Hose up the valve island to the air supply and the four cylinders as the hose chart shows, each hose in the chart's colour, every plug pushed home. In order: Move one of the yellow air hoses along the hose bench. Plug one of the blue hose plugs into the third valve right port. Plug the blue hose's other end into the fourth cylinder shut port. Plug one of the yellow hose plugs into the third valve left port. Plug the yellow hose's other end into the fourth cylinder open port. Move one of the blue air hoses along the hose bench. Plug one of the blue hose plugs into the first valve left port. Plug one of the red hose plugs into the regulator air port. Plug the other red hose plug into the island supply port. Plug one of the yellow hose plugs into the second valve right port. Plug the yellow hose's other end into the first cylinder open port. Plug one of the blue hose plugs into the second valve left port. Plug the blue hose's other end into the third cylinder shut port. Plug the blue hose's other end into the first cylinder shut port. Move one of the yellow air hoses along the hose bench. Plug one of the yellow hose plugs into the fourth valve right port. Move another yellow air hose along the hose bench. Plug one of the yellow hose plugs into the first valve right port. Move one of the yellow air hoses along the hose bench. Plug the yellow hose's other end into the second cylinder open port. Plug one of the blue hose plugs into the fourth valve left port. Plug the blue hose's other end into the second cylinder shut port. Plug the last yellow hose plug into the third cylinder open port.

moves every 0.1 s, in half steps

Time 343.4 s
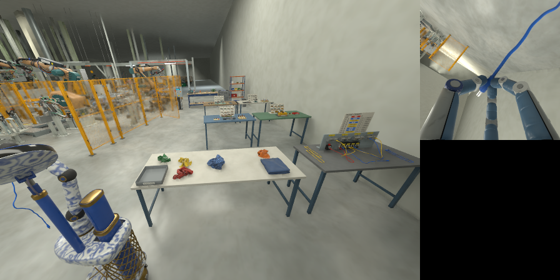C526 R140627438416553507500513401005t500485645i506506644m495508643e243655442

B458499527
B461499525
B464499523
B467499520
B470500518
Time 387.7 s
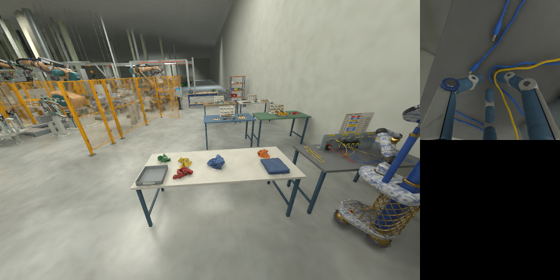C526 R999768648499600503495497600027t500478646i519511646m481511647e994680631

R539574470493540499500
R523564480496528499500
R512548489497516497500
R505532497
R500518500500502500500
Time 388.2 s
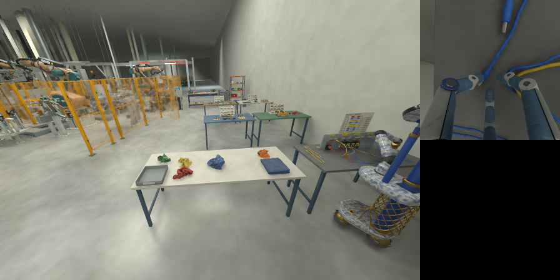C526 R999782645500600500513500599027t500478646i519511646m481511647e999689637

R500508500
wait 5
R501498498
hold
hold
hold
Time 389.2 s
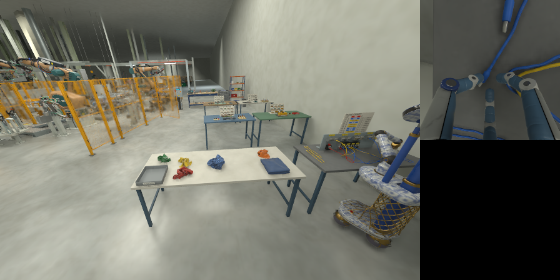C526 R999782644500600500514500599027t500478646i519511646m481511647e999689637

R500506497t500496500i504502500m496502500e498508506
R500514494
R500524494m497502500
R500528494
R500522497
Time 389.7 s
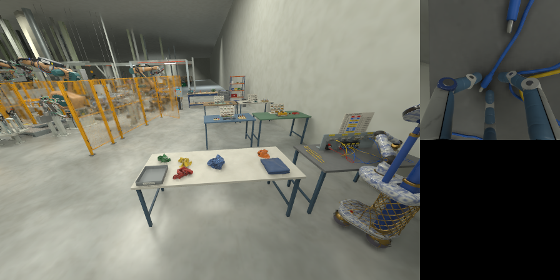C526 R999787643500600500514500599035t500474647i522513647m478513647e999691638

R500514500
hold
hold
Rt500502500i498499500m502499500
Rt500504500i496498500m504498500
hold
